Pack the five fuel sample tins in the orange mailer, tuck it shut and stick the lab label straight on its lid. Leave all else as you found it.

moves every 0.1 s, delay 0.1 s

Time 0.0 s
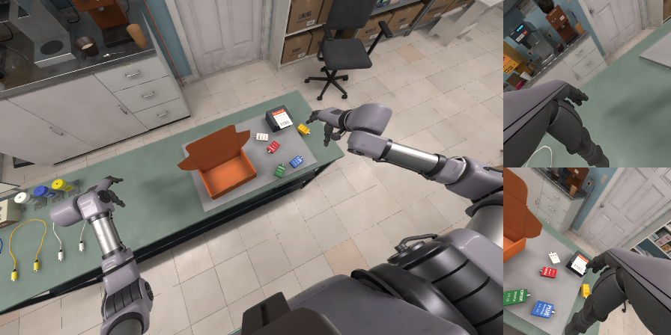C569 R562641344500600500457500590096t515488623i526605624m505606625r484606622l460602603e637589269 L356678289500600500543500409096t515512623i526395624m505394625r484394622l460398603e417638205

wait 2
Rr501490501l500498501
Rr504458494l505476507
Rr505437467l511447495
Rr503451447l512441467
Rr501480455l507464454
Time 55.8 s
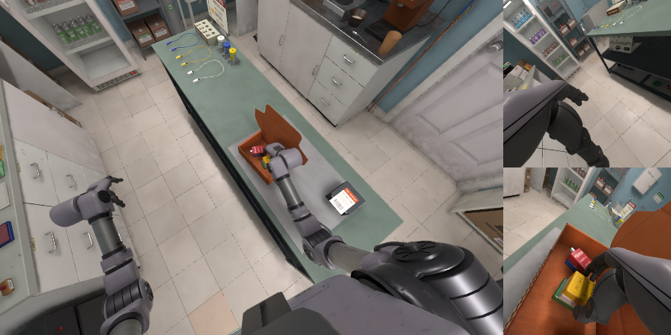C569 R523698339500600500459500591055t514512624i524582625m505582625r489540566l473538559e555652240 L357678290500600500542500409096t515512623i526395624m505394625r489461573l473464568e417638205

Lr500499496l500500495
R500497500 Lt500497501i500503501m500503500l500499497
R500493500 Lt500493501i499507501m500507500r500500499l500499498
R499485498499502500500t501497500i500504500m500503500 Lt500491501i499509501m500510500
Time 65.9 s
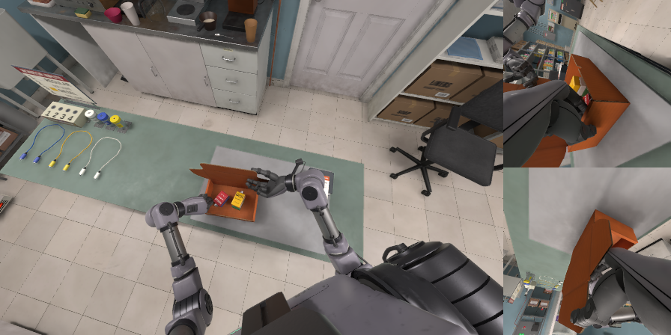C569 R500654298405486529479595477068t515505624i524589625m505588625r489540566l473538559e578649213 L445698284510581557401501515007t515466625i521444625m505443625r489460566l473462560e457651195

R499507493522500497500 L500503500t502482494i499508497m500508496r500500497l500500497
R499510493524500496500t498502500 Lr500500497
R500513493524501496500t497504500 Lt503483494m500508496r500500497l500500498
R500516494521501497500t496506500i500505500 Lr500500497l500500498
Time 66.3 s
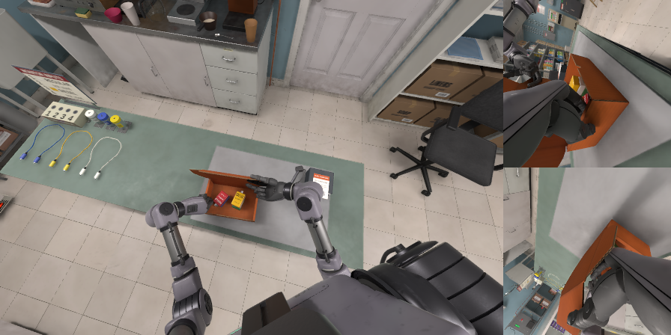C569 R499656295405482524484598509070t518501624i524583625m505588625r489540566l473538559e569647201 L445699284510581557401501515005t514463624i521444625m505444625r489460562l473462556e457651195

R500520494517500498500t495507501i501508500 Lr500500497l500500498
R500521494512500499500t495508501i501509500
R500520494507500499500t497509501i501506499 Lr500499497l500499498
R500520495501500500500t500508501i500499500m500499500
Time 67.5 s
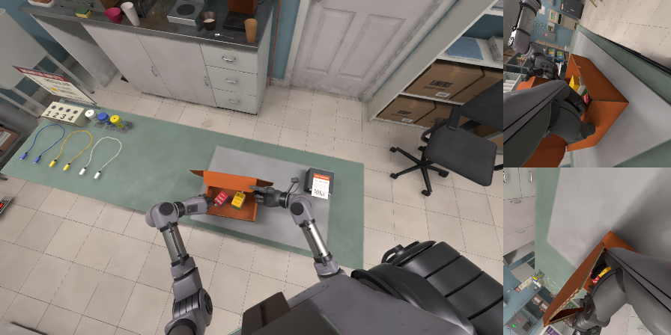C569 R499674292404481523485597518074t515499624i524588626m505588625r489540566l473538560e569645196 L445699284510581557401501515005t514463624i521444625m505444625r488458556l472461551e457651195

Rt501508501
R501501500t501510501
R501499499501500500500t501511500
R500496499502500500500t501512500 L501502500t503487496i499506497m500506497r500499500l500499500
R500491498504500500500t501511500 L501501500t501496499i500502499m500502499
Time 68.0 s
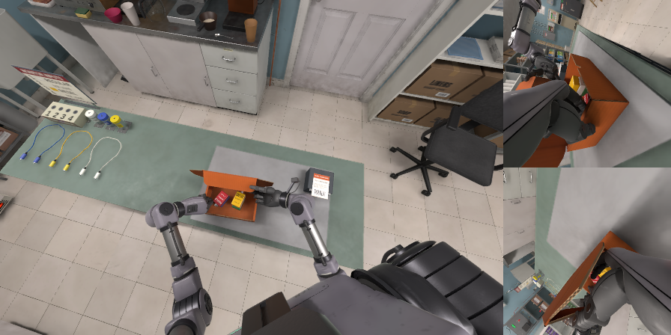C569 R499673292404482523486597519072t515501624i524588626m505589625r489540566l473538560e569645196 L445699284510581557401501515005t514463624i521444625m505444625r488458556l472461551e457651195

R500486498505500500500 L501500500t500501500i500499500m500499500r500501500l500501500
R500481498t500508500 L501499500r500501500l500501500
R501478498 L500498500i500499500m500499500
R504479498498500501500t500504500 L500497500t500500499i500499500m500499500
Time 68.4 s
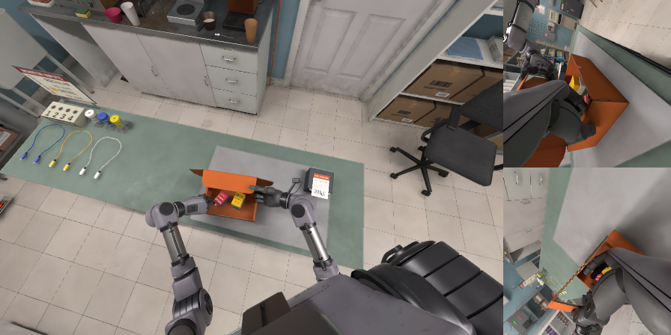C569 R499667291404481522486596525065t515508624i524588626m505589625r489540566l473538560e567644193 L445698284509582557401501515008t514466625i521443625m505442625r488458556l472461551e457651195

R508483497496500501500t500501501 L500495500t500502500i500497500m500497500
R514488495t500499501 L501491500t500507500i501493500m500494500r500501503l500501502
R517491493498500501500t500503500i500499500m500498500 L500486501t500502500i500497500m500498500r500501505l500501504
R518495494496499502500t500506500i500495500m500495500 L499481502498498497500t500503500i500496500m500496500r500501505l500501505
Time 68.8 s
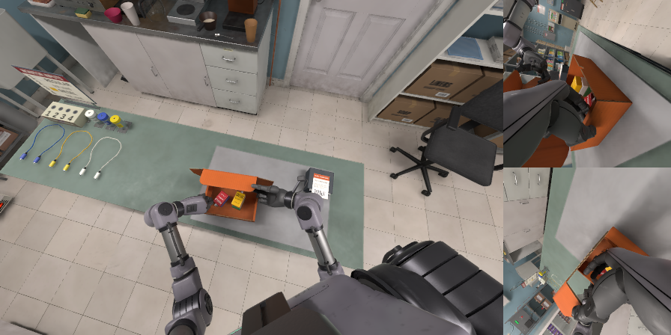C569 R502660290404481523486597521063t515511625i524588626m505589625r489540566l473538560e571643192 L445696284509581557401501515014t514468624i522439625m505439625r488459557l473461552e457651195

R519497496493499504500t500508500i499492500m500492500 L497477504495495493500t501503500i500496500m500496500r500501505l500501505
R518499498488499505500t500509500i499490500m500490500 L495476507491492489500r500501504l500501504
R516500500484499507500t500510500i499490500m500489500 L493479508487489485500r500500503
R514500503482499508500t500508500i499490500m500489500 L489481510484486481500r500500502
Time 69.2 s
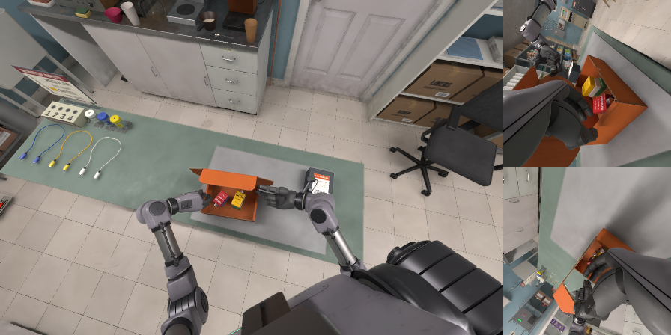C569 R510658288405479524481598510046t515519625i523580626m505580625r489540566l473538560e591640196 L444687285513585552401511508023t515472624i522434625m505434625r489460564l473463558e453651196

R513501504481499508500t500503500i499494500m500490500 L487484512483484479500l500500501
R511502503481499507500t500503500i499494500m500495500 L485487513483483480500r500500501
R510502503480498507500t500502499i500498499m500499499 L484489513482483480500
R510502503480498507500t500508498i500496499m500498499r500500499l500500499 L483490514482483479500
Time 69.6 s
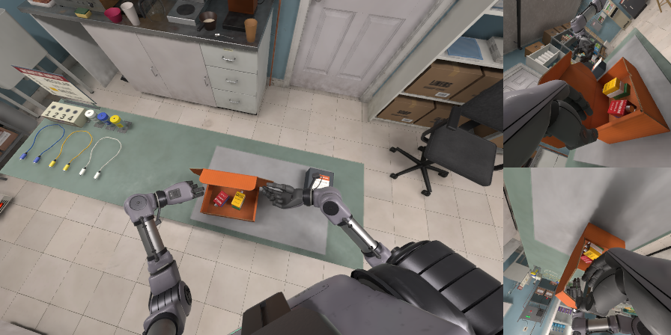C569 R516658289408476529470594482028t515526625i523570626m505568625r489540566l473538560e611634209 L439680290529589534410537479024t515473624i522433625m505434625r489460566l473463559e440648201

R510502504480498507500t500501499i500499500m500499500r500500501l500499500 L481491515483483479500
R509502503480499507500t500504499i500497500m500497500r500500499l500500499 L480492515483483479500
R509502503480499507500t500507498i500495499m500496499r500500497l500500497 L480493515482484479500
R509503503480498507500t501509498m500496499 L482493515483484479500
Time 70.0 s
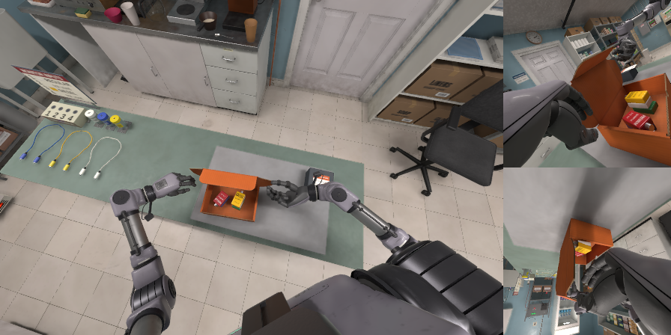C569 R520659291410475535461580455021t515530623i522567625m505566625r489540566l473537559e623627223 L432675296550584520434552446024t515473624i522433625m505434625r489460566l473463559e430643206

R509504503480498507500t500494502i500502501m500502501r500500502l500500501 L483493516483483479500
R508505502481499507500l500500503 L486494515483484479500
R508507503481499507500t499492502i500503501 L488494514483484479500
R508509503481499508500 L493494514483484480500
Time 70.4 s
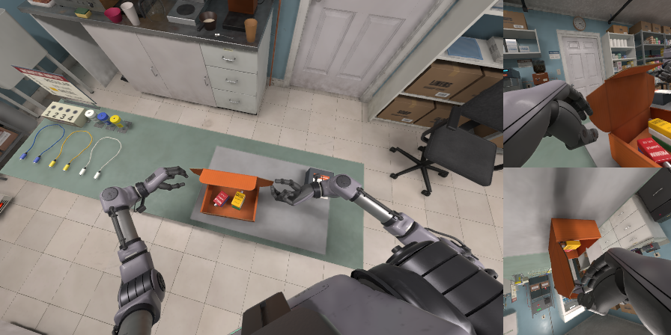C569 R524661292412477541454558433021t516530624i522566625m505566625r489540566l473538559e627623230 L426672302571569514467550420024t515473624i522433625m505434625r489460566l473463559e424639210

R507511503480499508500 L498494514482484479500
R505512504481499507500 L505495513483485480500
R504513504483499507500 L509495511485486482500
R502511504487499506500 L510496509488489486500
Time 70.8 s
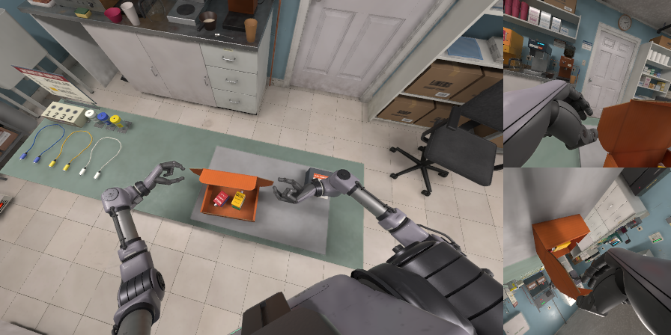C569 R527666294414480546450531419024t515528625i522567626m505567625r489540566l473538560e623627232 L425668308586548517501532405024t515473624i522433625m505434625r489460566l473463559e424640210

R500509503491499504500 L509498506492492490500
L505499503496496495500
R500502500499500500500 L503500501
R500501500
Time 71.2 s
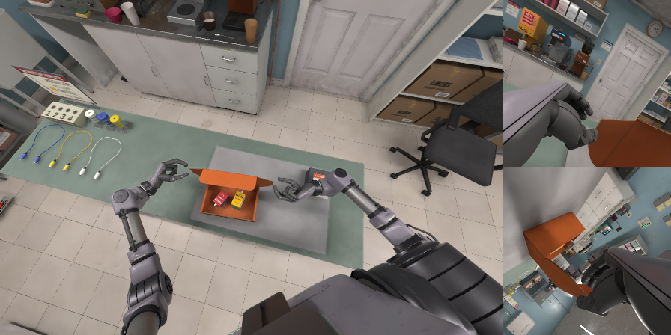C569 R528669295414481548449516415024t515528625i522567626m505567625r489540566l473538560e618632233 L429667311590537522516517403024t515473624i522433625m505434625r489460566l473463559e429642208

hold
hold
hold
R499500500 L501500500
R497500500t500503500i500498500m500498500 L503500500t500499500i500501500m500501500
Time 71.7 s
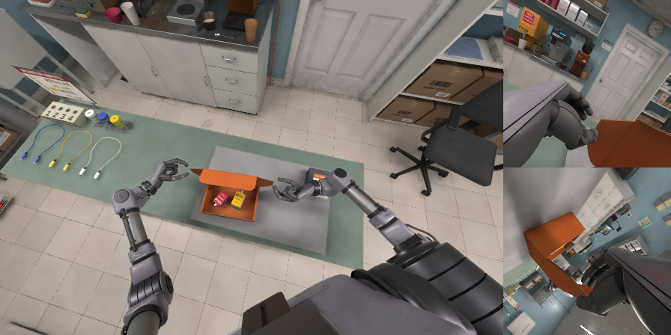C569 R528670295414482548449516415024t515528625i522567626m505567625r489540566l473538560e618632233 L429667311590537522516517403024t515473624i522433625m505434625r489460566l473463559e429642208

R493499501t500506500i499494500m500495500 L507501500499501500500t500495500i500504500m500505500
R490499502m500495500 L510502500
R488499502499501501500t500505500i499494500m500495500 L513502499t500496500i500504500m500505500
R487500501t500503499i500498499m500499499 L514502498t500496500i500504500m500504500
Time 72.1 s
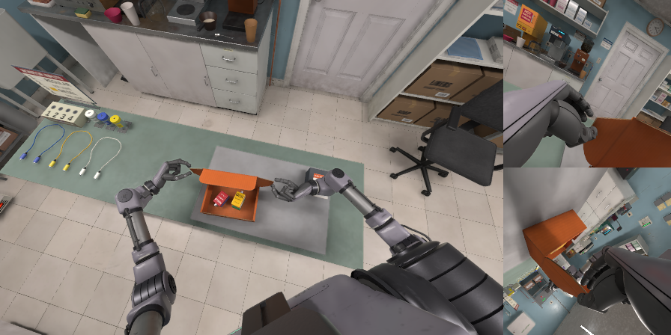C569 R525669296414482548449516415014t515533625i522561626m505562625r489540566l473538560e616633232 L433667311590537521515517403016t515469624i522437625m505438625r489460566l473463559e431643208

R489500501t501508497i500495498m500496498r500500498l500500498 L513503498t500498500i500502500m500501500
R492500501t500502500i500498500m500497500r500499500l500500499 L509502499t500496499i500502499m500502499r500500499
R496499501t500501501i500498501m500497501l500500501 L505501499500501500500t500499500i500501500m500501500r500500501
R498500500t500495501i500503501m500497501r500500501l500500501 Lt500497500i500503500m500504500r500500501
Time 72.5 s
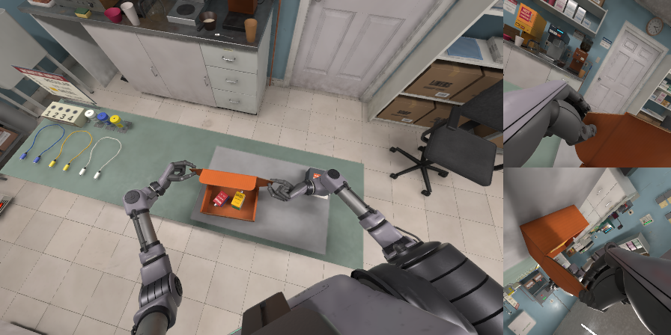C569 R521669296415481549448515416006t515537624i521557625m505558625r489540566l473538559e612636231 L437668311591537521515517403009t515465624i522440625m505441625r489460566l473463559e435645206

Rm500495500 Lt500497501i500503501
Rm500495500 Lt500496500i500504500m500505500
Rm500495500 Lt500495500i500505500m500504500r500500499
Rt500507499i500496499m500499499r500500499l500500499 Li499505500m500505500
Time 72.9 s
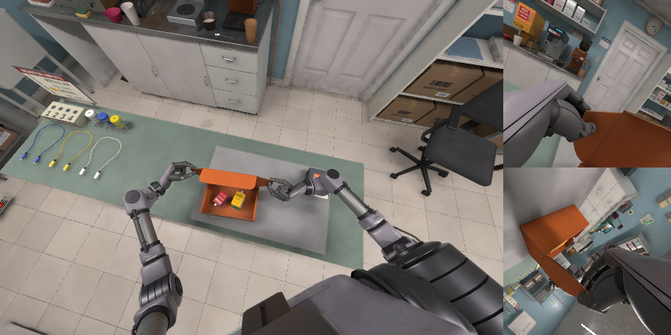C569 R520669296415481549448515416008t515533624i522560626m505552625r489540566l473538560e612637231 L438668311591537520515517402002t515462625i521445625m505446626r489460566l473463559e435645206

Rt500502500i500498500m500499500r500500499l500499500 Lt500500499i500505500m500499500
Rt500504500i500495500m500499500r500499500l500500501 Lt501493497i500503498m500503498l500500499
Rt500498500i500496500m500500501r500500501 Lt501485494i500505497m500506496r500500497l500500498
Ri499494500 Lt502481493i500506497m500508496l500500497
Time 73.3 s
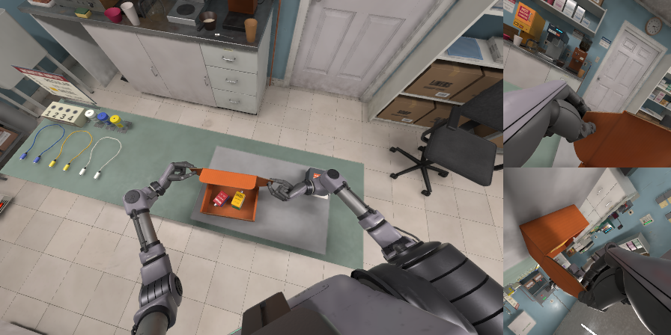C569 R520669296415481549448515416003t515536624i521556626m505552626r489540566l473537560e612637231 L438668311591537520514517402000t515462624i521447625m505447625r489460566l473463559e435645207

Rt500504499i500499499m500498499l500500499 Lr500500497
Rt501511497i500496498m500494497r500500498l500500498 Lt502484494i499508497r500500497l500500498
Rt501517495i500494497m500492496r500500497l500500497 Ll500500498
R500500500500501500500t502517495i499492497m500492496r500500497 L499500500500499500500r500500497l500500498
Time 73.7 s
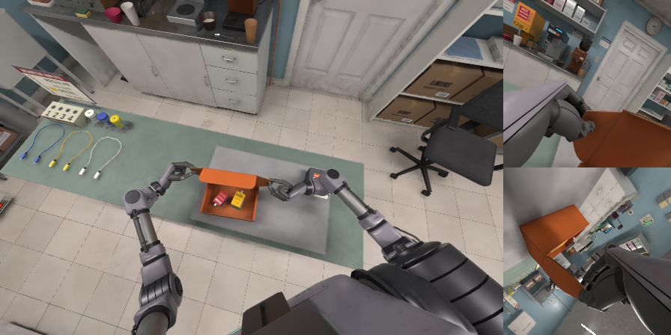C569 R520669296415481549448515416000t515537624i521554625m505551625r489540565l473538559e612637231 L438668311591537520514517402000t515460624i521446625m505447625r489460561l473463556e435645206

R500500499500502500500r500500497l500500498 L500500499500497500500
R499500498500504500500m500491495r500500497l500500498 L500500498500495500500r500499497l500499498
R499500497500508500500t501515494i499491496r500500497l500500498 L500501497500490499500
R498500496501512501500r500500497l500500498 L501501495500485499500
